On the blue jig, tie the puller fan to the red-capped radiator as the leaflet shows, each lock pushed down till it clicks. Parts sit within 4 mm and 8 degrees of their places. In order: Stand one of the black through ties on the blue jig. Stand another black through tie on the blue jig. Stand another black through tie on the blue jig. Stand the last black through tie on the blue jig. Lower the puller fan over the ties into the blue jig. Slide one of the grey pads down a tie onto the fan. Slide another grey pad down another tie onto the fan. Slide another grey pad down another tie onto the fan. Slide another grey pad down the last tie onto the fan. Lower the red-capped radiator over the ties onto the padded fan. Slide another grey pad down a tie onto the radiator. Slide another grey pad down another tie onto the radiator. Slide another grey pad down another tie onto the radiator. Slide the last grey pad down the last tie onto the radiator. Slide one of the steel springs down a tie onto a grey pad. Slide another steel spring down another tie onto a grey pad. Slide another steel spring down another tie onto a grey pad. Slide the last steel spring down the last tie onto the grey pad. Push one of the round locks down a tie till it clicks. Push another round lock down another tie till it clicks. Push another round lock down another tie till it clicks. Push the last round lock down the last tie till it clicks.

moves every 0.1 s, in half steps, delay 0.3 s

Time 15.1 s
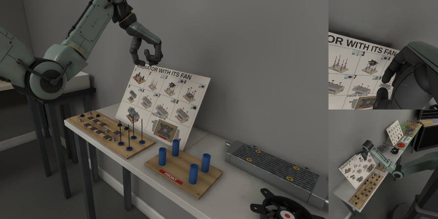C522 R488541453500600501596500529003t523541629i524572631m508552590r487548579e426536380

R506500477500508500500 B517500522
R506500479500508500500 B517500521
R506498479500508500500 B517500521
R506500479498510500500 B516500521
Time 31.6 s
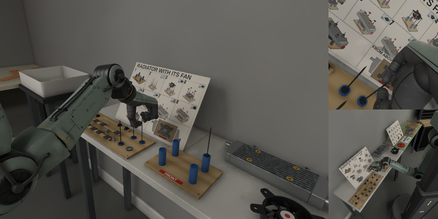C522 R486592430508599509565488575003t522540629i524572630m508552590r487548580e434564323

Rt500504499i500497500
Rt500505499i500495500
Rt500505500
Rt500503500i500495500
Rt500503500i500495500
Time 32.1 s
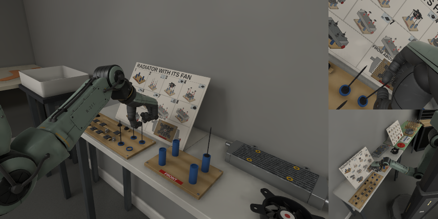C522 R486592430508599509565488575001t522542629i524571630m508552590r487548580e434564323

Rt500503500
Rt500499500i500499500
Rt501501499i501499499m500500498r500500498
Rm500500496r500500497
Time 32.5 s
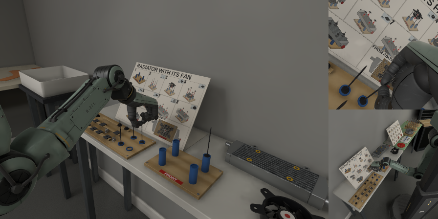C522 R486592430508599509565488575000t522546629i525566631m508552590r487548580e434564323

Rt501503499i501497499r500500496
Ri500498499m500500496r500500497
Rt500502499m500500497r500501497
Rm500500497
R502492498i500498499
